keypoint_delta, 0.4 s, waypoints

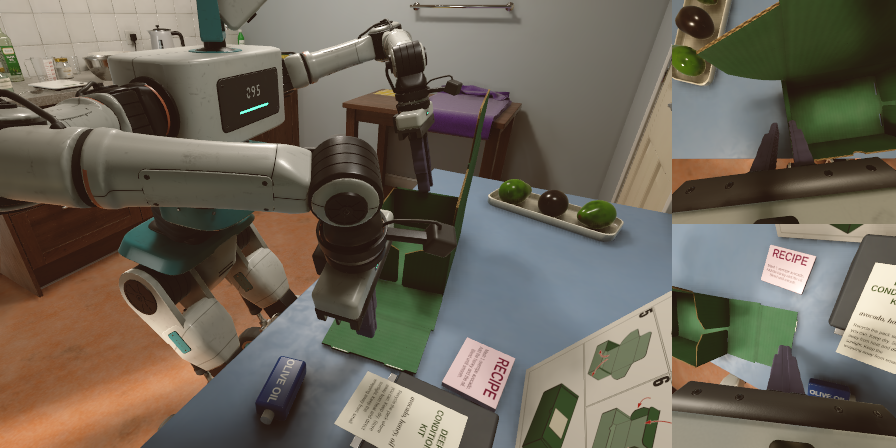R 44 370 394, 14 94 32, -36 35 -86, 0. L 201 332 798, 23 97 -9, -40 1 -92, 20. Base. Camera 438, 0 48 88, 100 -1 0

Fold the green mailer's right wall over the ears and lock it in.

R498552493500501500500501500 L506515512497499496493502488 B500500500
